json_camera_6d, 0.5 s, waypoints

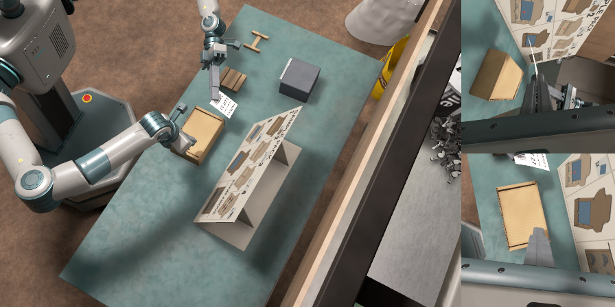R -126 -40 1572, 32 12 94, 65 69 -31, 0. L -53 -188 1618, 2 98 -20, 38 -20 -91, 0. Base. Camera 1539, 1 -41 -91
{"right": {"position": [-0.126, -0.040, 1.572], "rotation": [0.688, -0.713, -0.137, 0.653, 0.691, -0.310], "gripper": 0.000}, "left": {"position": [-0.053, -0.188, 1.618], "rotation": [0.926, 0.055, 0.373, 0.377, -0.196, -0.906], "gripper": 0.000}, "base": [0.000, 0.000, 0.000]}

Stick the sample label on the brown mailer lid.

{"right": {"position": [-0.126, -0.040, 1.572], "rotation": [0.688, -0.713, -0.137, 0.653, 0.691, -0.310], "gripper": 0.001}, "left": {"position": [-0.146, -0.115, 1.619], "rotation": [0.927, 0.069, 0.369, 0.376, -0.189, -0.907], "gripper": 0.000}, "base": [0.000, 0.000, 0.000]}
